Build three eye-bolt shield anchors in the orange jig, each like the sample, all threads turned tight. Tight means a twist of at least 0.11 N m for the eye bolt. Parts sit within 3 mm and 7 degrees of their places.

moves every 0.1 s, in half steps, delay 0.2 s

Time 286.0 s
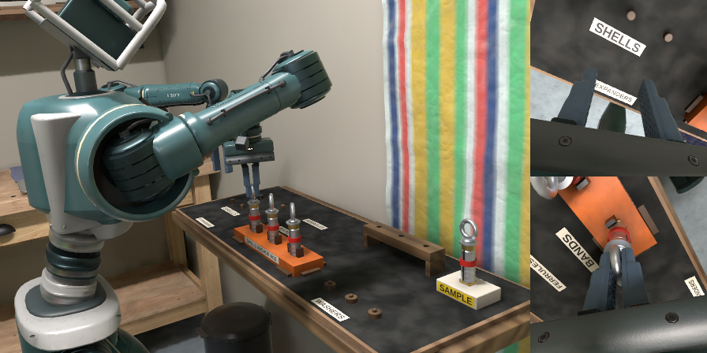C515 R485595553500600500400500510008e514522485 L464592609500600500568500427042e392539629

R499500502500620500500
R497500501499620502500
R497500501501620503500e482468505
R497500501502620501500
R497500501500618500500
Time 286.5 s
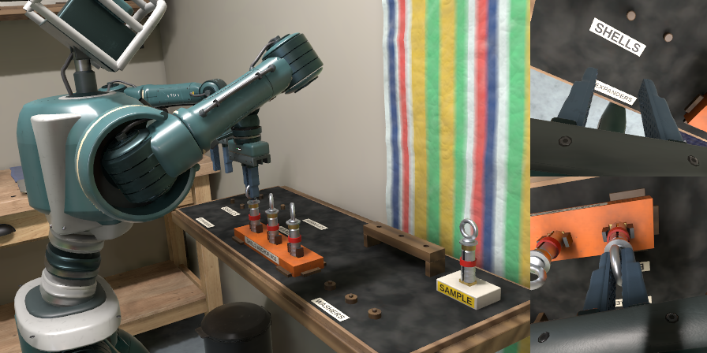C515 R485595553500600500465500594008e510514486 L464592609500600500568500427042e392539629

R497500501499618502500
R497500501501620503500
R498500499502608501500
R498500499499584502500
R498500499499552502500
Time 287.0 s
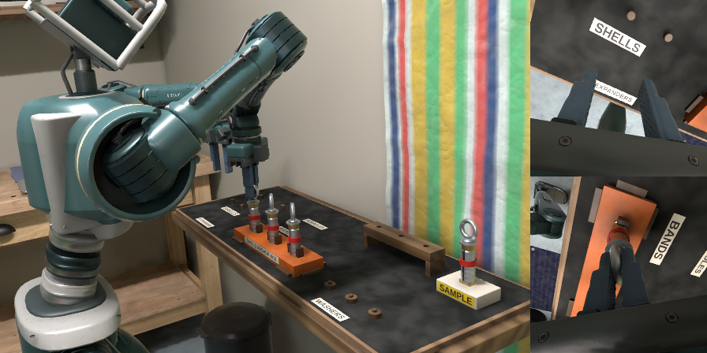C515 R485595553500600500566499575008e503506487 L464592609500600500568500427042e392539629

R498500499499522502500
hold
R498500499499500502500
hold
R498500499499500502537
hold
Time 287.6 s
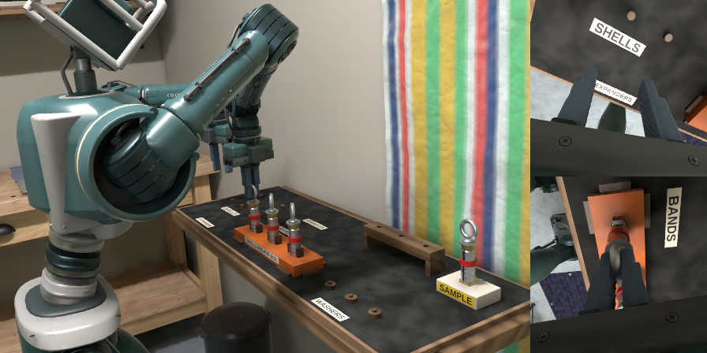C515 R485595553500600500582500557008e501504488 L464592609500600500568500427042e392539629

hold
hold
hold
hold
hold
